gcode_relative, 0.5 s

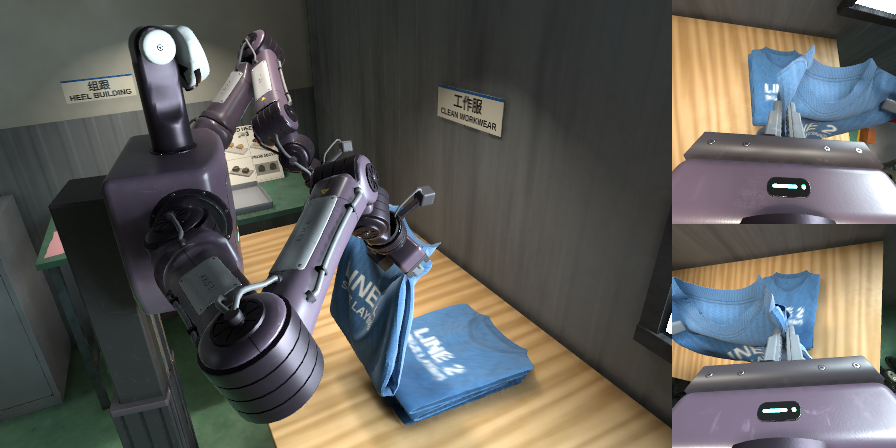R 442 -170 388, 52 37 -77, 31 -92 -23, 6. L 409 46 388, 61 -19 -77, -1 -97 23, 6. Base. Camera 161 -858 842, 18 88 -44, 97 -23 -6

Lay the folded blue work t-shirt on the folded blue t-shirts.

T1 G91 G1 X-5.2 Y-0.3 Z1.9 A0.0 B-0.2 C0.0 S3.8
T2 G91 G1 X-5.1 Y-0.2 Z1.8 A0.0 B-0.2 C0.0 S3.6
M100 (base) 6.4 0.5 -0.3
